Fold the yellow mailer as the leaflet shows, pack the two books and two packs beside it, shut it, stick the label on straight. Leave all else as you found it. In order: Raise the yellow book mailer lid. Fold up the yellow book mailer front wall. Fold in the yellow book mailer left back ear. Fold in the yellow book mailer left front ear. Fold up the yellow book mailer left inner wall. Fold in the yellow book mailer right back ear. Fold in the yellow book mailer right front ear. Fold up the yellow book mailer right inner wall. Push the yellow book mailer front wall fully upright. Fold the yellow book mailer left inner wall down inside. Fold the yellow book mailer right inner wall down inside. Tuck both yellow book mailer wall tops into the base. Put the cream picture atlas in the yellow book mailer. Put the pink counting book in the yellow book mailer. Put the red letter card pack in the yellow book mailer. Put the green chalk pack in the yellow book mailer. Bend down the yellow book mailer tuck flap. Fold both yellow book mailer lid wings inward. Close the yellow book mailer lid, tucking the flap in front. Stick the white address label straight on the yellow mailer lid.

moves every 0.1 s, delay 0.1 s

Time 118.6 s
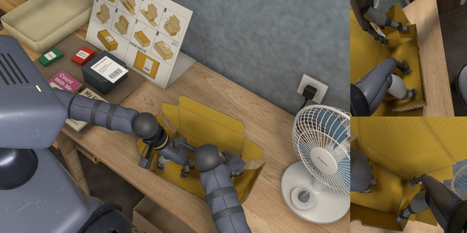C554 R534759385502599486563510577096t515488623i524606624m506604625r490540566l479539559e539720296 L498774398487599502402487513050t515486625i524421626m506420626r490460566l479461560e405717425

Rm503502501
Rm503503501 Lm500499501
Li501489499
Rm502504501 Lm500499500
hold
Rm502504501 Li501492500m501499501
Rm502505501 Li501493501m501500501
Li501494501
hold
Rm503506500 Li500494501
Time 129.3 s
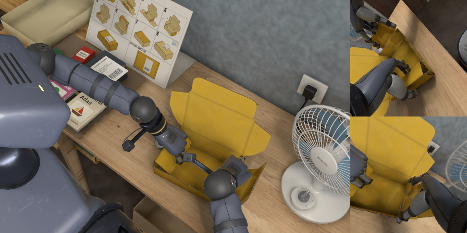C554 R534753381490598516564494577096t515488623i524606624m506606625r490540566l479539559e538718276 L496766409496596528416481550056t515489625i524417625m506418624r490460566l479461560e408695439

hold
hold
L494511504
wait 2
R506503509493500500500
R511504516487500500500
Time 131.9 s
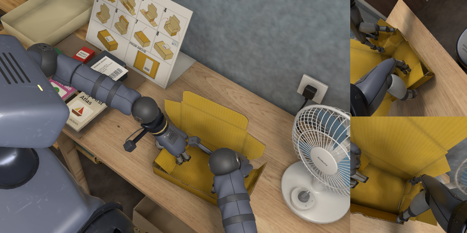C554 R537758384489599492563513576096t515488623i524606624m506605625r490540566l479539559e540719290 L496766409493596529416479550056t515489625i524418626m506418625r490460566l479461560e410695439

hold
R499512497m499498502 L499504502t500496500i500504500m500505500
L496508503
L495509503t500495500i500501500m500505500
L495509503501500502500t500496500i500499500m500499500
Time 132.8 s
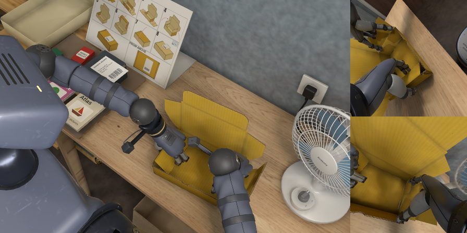C554 R537758384489599492563513576096t515488623i524606624m506606625r490540566l479539559e540719290 L495767409493595530416479549048t515481625i523417625m506418625r490460566l479461560e408696439

L494514504t500496500
L494514505t500496499m501500500
L494511505t500496500i500501501
Lt500494499i500505500m500503501
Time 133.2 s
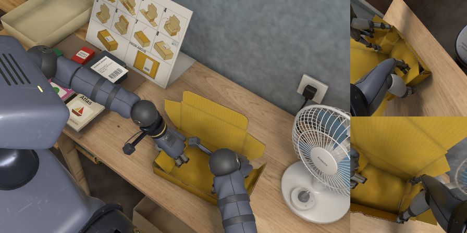C554 R537758384489599492563513576096t515488623i524606624m507606625r490540566l479539559e540719290 L494769409492595531416477549047t515476624i524413625m506416623r490460566l479461560e409696439

L494509504r500500499l500500499
Lt500497499i500507500m500505502r500500498l500500498
L494509505
hold
Lr500500499
L494510505l500500499
hold
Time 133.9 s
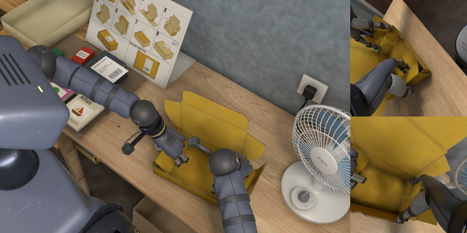C554 R537758384489599492563513576096t515488623i524606624m507606625r490540566l479539559e540719290 L494769409492595531416477549046t515475624i523412625m505415623r490460563l478461557e409696439

L493509505
Rm498498502
Lm501506501
hold
Rm498499502
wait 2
R502512495496492503500 L496506504500500503500t500498500i500505500m501504501
R505513493497485502500m498499502 L499502502500500502500t500499500i500501500m500501500e503496502
R505514491499484501500 L501499501t500501500i500499500m500499500
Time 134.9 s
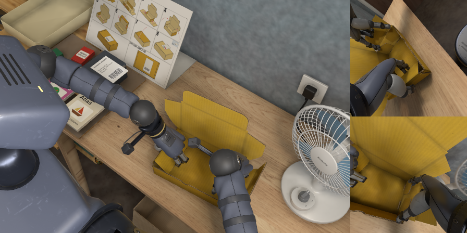C554 R537758384489599492559513579096t515488623i524606624m506606625r490540566l479539559e541719289 L494769410492595531416477549046t515474624i523411625m506415624r490460563l478461557e408696439

R504515491501487500500e506491482 L503496499499500501500t500503500i500498500m500498500
R501517492504493499500m499501502 L506494498498500500500
R500518493505498498500m500501502 L507493498499500499500t500501500
R499516495502500500500 L506495498499501499500
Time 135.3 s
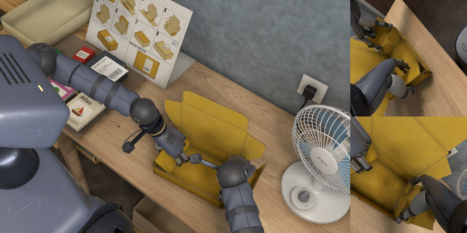C554 R539759382496600498544503590096t515488623i524606624m505605626r490540566l479539559e543715281 L495767409492595529416478549052t515478624i523408625m506413623r490460563l478461557e409695439

Rm501501501
Lt500496499
Rt502499500m501502500 Lt500495499
Rm501502500 Lt500494499
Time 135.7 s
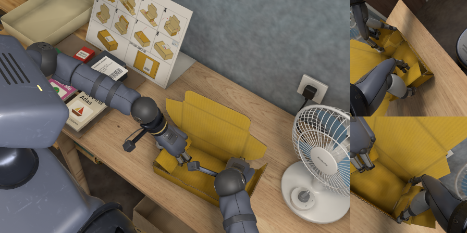C554 R539760381498600503544498590096t513488623i524606624m505605626r490540566l479539559e542716278 L496765408494596529416479550055t515481625i523408625m506412623r490460563l478461557e410694439

Rt502504501i500492501m501496499
R500513499498500502500t501505501 Lt500493499
R500513500t501499500m501495500
R500513500t501504501m500497501 L501501501t499492498
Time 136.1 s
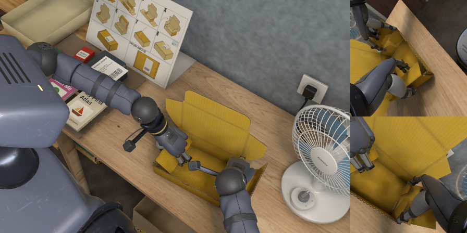C554 R539760382498600503544499590096t514487622i524598625m506604624r490540566l479539559e542716278 L496765408493596529416479550055t515480624i523408625m506412623r490460563l478461557e410694439

R500513501499500501500t502519504i500494501m500492502r500501498l500500499 Lt499491498
R500513501t502534505i499488502m500486502r500500497l500500497 Li500501500
R501513501499500501500t503540505i499486502m500484502r500500497l501500497 Lt499492499m500500501
Rt503533504i500493500m500488501r500500497 Lt500491499
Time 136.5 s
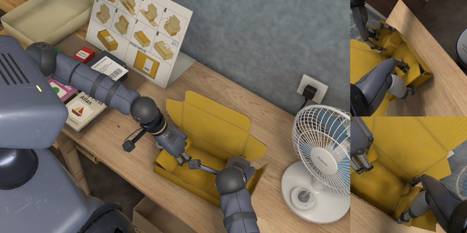C554 R540760383498600503544498590083t512496625i523589627m506599624r490540564l479539557e542716279 L495765408494596529416479550054t515479624i523408625m506412624r490460563l478461557e410694440

Rt505516500i500500499r500500497l501501498
Rt502496499i500506499m500496501r500500497l500500498 Lm499501500
Rt501488500i500507500m500499502r500500497l500500498
Rt500486500i500507500m500500502r500500497l500500498 Lt499491498
